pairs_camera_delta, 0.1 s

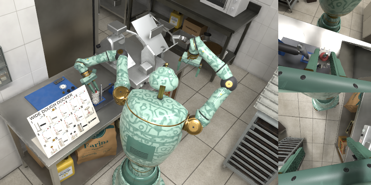R 304 -133 1650, -11 70 71, -91 -36 21, 110. L -311 -15 1871, 45 85 28, -60 52 -62, 28. Base. Camera 1498, 11 -70 -71

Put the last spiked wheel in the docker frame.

R: position x=+0 y=+0 z=+0 | L: position x=-8 y=-12 z=-2 rotation rx=+0.1 ry=+0.0 rz=+0.1 grip=+8 | base forward=+0 left=+0 turn_left=+0.0
